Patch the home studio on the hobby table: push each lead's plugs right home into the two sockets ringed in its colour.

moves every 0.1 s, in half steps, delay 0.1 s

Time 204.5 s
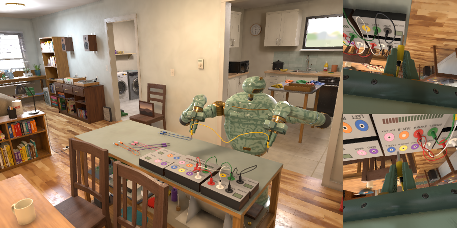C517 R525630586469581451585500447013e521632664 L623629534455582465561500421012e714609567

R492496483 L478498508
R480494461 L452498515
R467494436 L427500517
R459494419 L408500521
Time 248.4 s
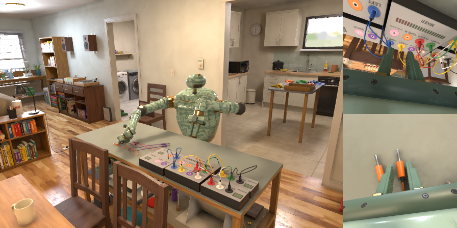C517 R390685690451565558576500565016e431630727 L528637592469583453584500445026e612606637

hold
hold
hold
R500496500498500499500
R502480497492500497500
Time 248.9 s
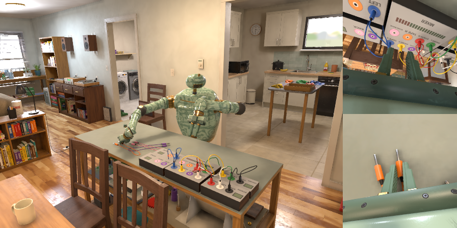C517 R390685690451566557576500565013e431630727 L528636592469583453584500445026e613606637

R510456492484502495500
R524432482477502492500
R536418471472500492500
R545414460469500492500
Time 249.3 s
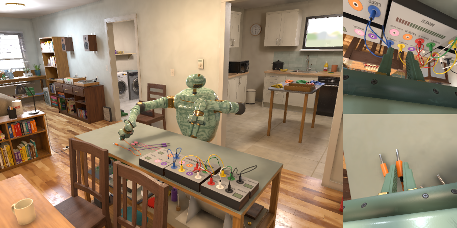C517 R394675687454575548576506565013e428624731 L528636592469583453584500445026e613606637

R551418454469500489500
R555422452469498489500
R556422453469498492500
R558422451469498492500
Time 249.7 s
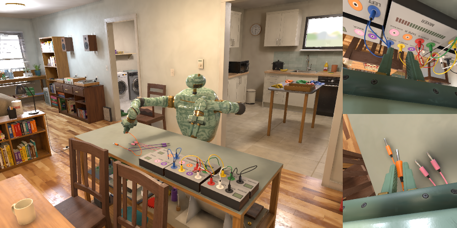C517 R405658677459587528576516563013e427612734 L528636592469583453584500445026e613606637

R559424450469496492500
R557426449471494493500
R557426449469494492500
R559422450468494494500
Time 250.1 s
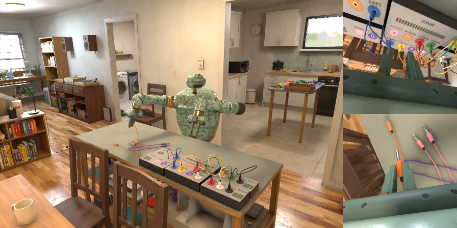C517 R417641665463593506575526560013e429604733 L528636592469583453584500445026e613606637

R559422450468494494500
R556420450467492495500
R553418451466492494500
R551416454466490494500
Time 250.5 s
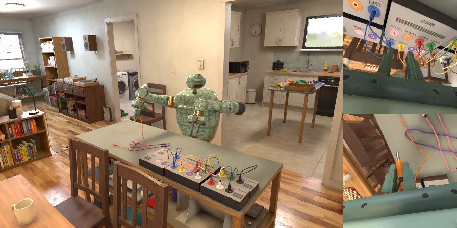C517 R430624654467593481574537557013e433598732 L528636592469583453584500445026e613606637

R548414455464490496500
R543412459463490498500
R539412466463490498500
R531410470463490498500
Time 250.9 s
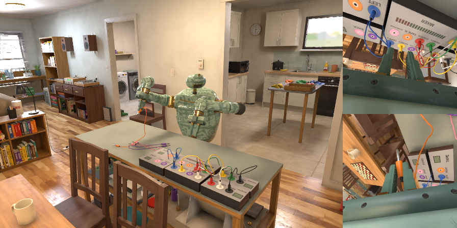C517 R439606644472585456571550550013e435594730 L528636592469583453584500445026e613606637

R525410476463488498500
R515408484465488499500
R508404491464488500500
R504400493464488500500
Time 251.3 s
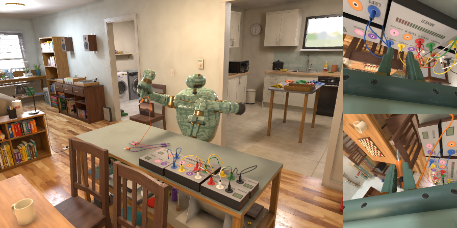C517 R444586639478571433567561542013e436591730 L528636592469583453584500445026e613606637

R503396495464488500500
R502390497464488500500
R504388498465490503500
R504388498466490504500
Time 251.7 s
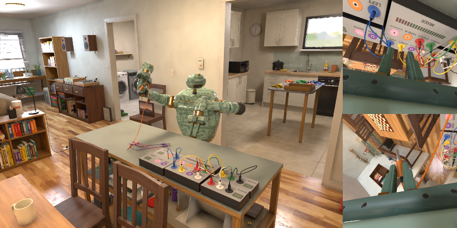C517 R445563638485550415564571531013e437589732 L528636592469583453584500445026e613606637

R503390499467490503500
R503398499470490502500
R501410498475492503500
R501422498480494501500
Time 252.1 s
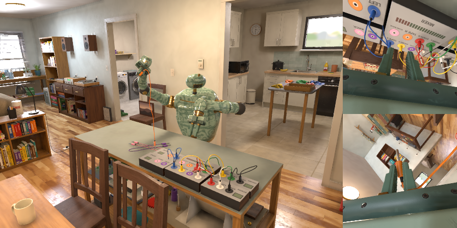C517 R445541637491530405560578519013e441584730 L528636592469583453584500445026e613606637

R502434501484496502500
R502448501487496501500
R502460501490498501500
R501472503494498501500
